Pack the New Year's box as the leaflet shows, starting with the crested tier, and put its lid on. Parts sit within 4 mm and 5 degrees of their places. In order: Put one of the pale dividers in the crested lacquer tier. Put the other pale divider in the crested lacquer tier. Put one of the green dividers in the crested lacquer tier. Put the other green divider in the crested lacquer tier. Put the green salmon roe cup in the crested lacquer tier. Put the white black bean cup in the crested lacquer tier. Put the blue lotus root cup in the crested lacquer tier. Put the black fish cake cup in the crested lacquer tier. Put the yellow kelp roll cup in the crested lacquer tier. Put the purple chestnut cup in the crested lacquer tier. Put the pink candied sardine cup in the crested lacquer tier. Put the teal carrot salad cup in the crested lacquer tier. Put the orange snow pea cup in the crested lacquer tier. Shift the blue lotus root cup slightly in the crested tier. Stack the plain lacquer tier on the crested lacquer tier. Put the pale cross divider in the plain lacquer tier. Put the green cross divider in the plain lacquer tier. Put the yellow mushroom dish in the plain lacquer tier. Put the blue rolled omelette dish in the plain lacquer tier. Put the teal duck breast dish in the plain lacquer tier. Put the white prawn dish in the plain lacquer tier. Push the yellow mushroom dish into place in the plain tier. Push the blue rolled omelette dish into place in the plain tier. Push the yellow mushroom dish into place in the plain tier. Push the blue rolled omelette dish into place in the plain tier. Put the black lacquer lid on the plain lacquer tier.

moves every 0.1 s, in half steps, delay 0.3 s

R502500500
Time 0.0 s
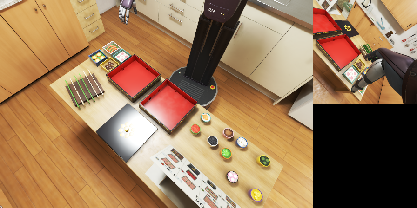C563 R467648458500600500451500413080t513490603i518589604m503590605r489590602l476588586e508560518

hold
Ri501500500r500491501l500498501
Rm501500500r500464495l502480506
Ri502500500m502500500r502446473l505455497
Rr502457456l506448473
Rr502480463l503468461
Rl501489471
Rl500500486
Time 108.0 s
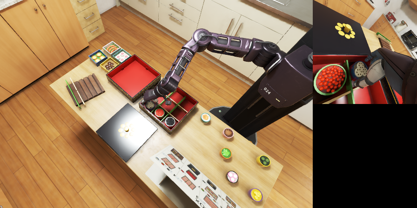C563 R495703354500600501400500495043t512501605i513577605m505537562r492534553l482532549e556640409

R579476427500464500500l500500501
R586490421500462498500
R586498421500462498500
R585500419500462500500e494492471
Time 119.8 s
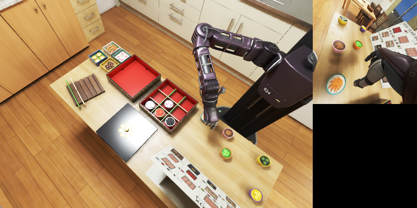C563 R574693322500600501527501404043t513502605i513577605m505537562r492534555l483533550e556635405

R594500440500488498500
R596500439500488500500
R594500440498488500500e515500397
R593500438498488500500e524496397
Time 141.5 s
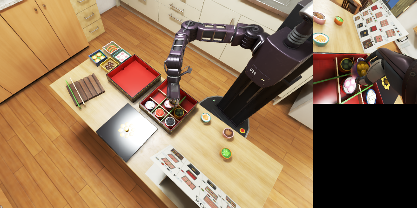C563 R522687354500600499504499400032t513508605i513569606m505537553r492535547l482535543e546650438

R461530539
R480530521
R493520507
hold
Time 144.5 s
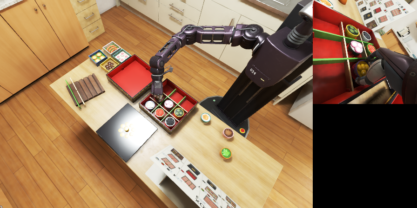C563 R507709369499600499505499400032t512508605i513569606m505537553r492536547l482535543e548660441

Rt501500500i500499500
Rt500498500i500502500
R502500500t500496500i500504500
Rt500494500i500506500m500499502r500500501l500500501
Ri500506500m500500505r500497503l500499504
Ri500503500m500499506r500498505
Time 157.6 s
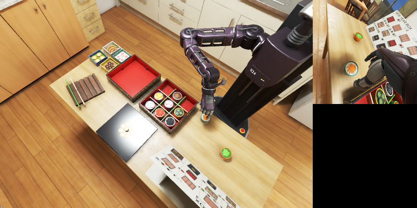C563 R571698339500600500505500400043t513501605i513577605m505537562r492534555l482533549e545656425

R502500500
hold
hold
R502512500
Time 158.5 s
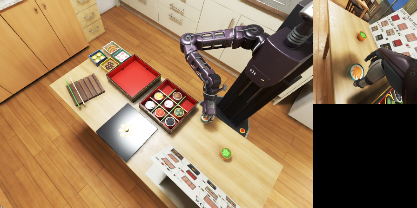C563 R572706338500600500505500400043t513501605i513577605m505537562r492534555l482533549e546661423

R502516500500502502500
hold
hold
hold
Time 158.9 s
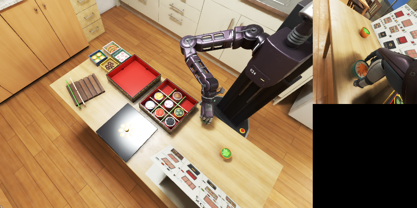C563 R572712338500600500504500400043t513501605i513577605m505537562r492534555l482533549e547665424

Rt500503500i500495500
hold
Rt500503500i500495500
Rt500503500i500495500
Rt500503500i500495500
Rt500503500i500495500
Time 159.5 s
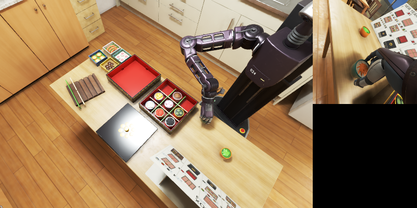C563 R572712338500600500504500400038t513504605i513572605m505537562r492534555l482533549e547665424

Rt500499500i499500500
Rt500503500i500496500
Rt501508500i501492499m500500498r500500498l500500499
Rt501512500i501488499m500500497l500500498
R502488500r500500497
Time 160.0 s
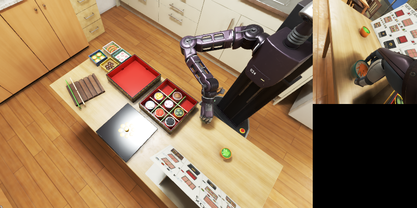C563 R572712338500600500504500400035t512505605i513570605m505537562r492534555l482533549e547665424

R504468497t501513499i501488499m500500497l501500498
R502442500r500500498l501500498
R498418502m500500497r500500498e490446500
R484406513t500512499r500500498l500500498
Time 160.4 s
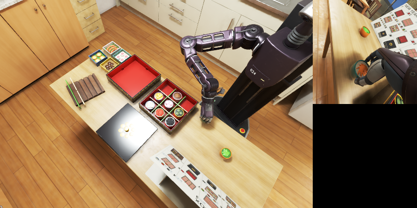C563 R572710338500600500504500400033t513506605i513568605m505537559r492534553l482533548e546664423

R465408530
R444432546m500500498r500500498l500500498
R427462560
R421492563
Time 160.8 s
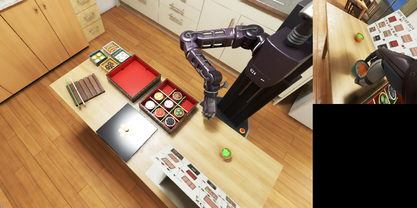C563 R570694340499600500504500400033t513507605i513568606m505537556r492534550l482533545e545652427

R425512560t501512499i500487498m500501498r500501498l500501499
R444526546
R467536527
R486532511
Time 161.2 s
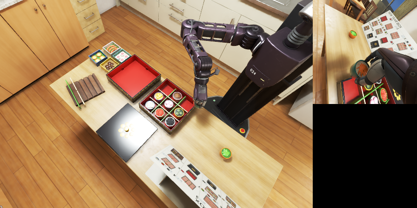C563 R554688352500600500504500400033t512507605i513568606m505537554r492534549l482533544e548650442

hold
hold
hold
R502512498
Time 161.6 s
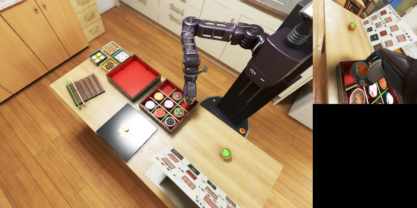C563 R547694357500600500504500400033t513506604i512567605m505538553r492535547l482534543e549653446

R502528498
R502536498
R502538500e502510498
R502540500e502510498
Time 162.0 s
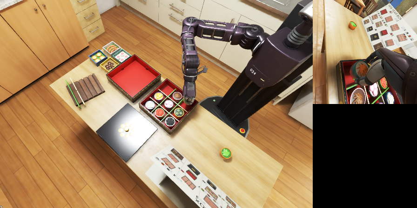C563 R547696357500600500504500400033t513506604i512567605m505538553r492535547l482534543e549654446

R502538500
R504536499
R502528498
R502516500
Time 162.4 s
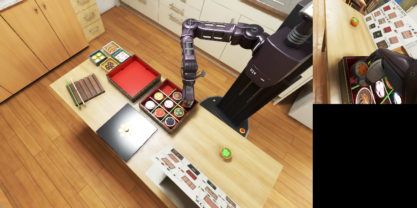C563 R547704357500600500504500400033t513506604i512567605m505538553r492535547l482534543e549657446

R502504500
hold
hold
Rt500506500i501494500r500501500
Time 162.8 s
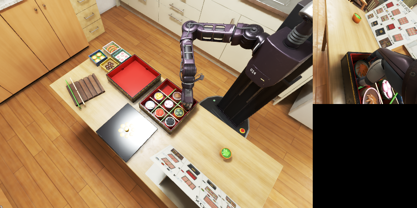C563 R547709357500600500504500400033t513506604i512567605m505538553r492535547l482534543e550658446

Rt500501500i500499500r500500499
Rt500498500i500502500r500499500
Rt500496500i500504500r500499500
Rt500493500i500509500m500499502r500500501l500500501
Rt500495500m500499506r500500503l501498502
Rt500499500m500498506r500500506l500499504
Rt500502500m500499506r500499505
R502490498i501500500m500500504l500500502
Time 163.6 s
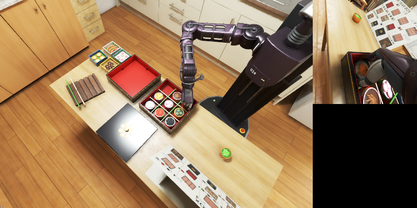C563 R547709357500600500504500400043t512500605i512574605m505537554r492534548l482534543e550658446

R502472498m500501503r500500502l500500501
R507448494l500500501
R512430487r500500502l500500501
R524434467l500500503
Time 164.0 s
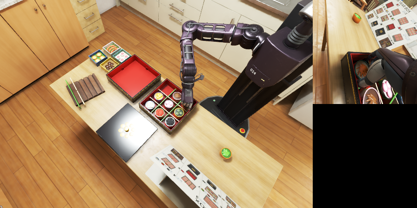C563 R547708357500600500504500400043t512501604i512577605m505536561r492533553l482533547e550657446

R540452437
R554474415e478490415
R561488408e482496404
R562496406e488498400
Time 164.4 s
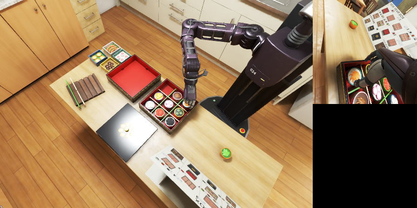C563 R550695352499600500504500400043t512501604i513577605m505537562r492534555l482533549e547653439

R562500406
R561500408
R563500407
R563500407
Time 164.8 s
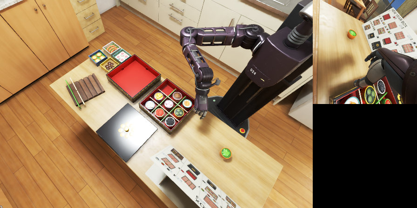C563 R563693333500600500504500400043t512501604i513577605m505537562r492534555l482533550e544653418

R563500407
R561502408
R559504410e539498404
R556510417e542500416
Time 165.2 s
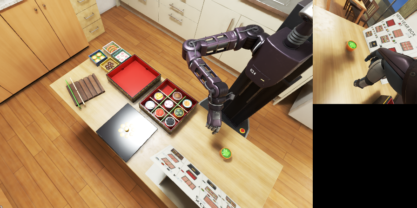C563 R575693314500600501504501400043t512501604i513577605m505537562r492534555l482533550e549654396

R552518426e544508426
R539528443e538516445
R523534465e525522470
R511526483e512514487
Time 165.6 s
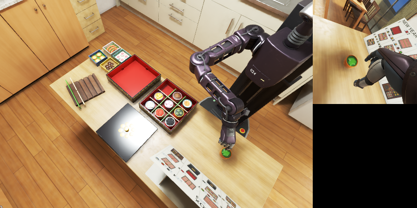C563 R587695296500600501504501400043t512501604i513577605m505537562r492534555l482533550e557654378

R505514495
hold
hold
hold
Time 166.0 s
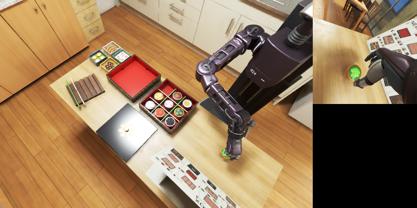C563 R592701289500600500504500400043t512501604i513577605m505537562r492534555l482533550e561657373

hold
hold
R500500502
hold
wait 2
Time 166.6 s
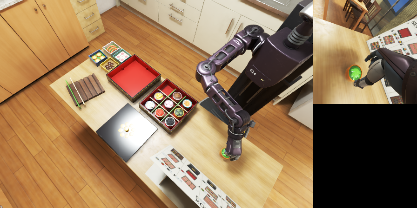C563 R592701289500600500504500400043t512501604i513577605m505537562r492534555l482533550e561657373

R502512502500498500500
R502526502
R500538500
R500542500500500500500
R500538500
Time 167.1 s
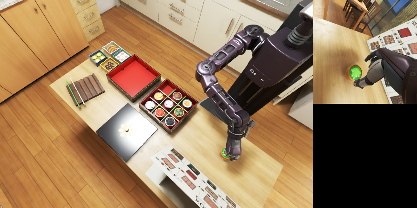C563 R592703290500600500504500400043t512501604i513577605m505537562r492534555l482533550e561659374

R500530502
R502516502
R502506500
hold
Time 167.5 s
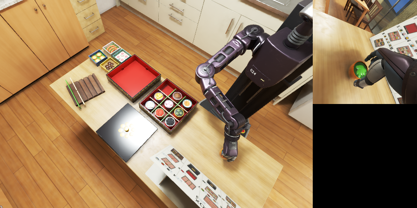C563 R591711290500600500504500400043t512501604i513577605m505537562r492534555l482533550e562664374

hold
hold
Rt500505500i500495500
hold
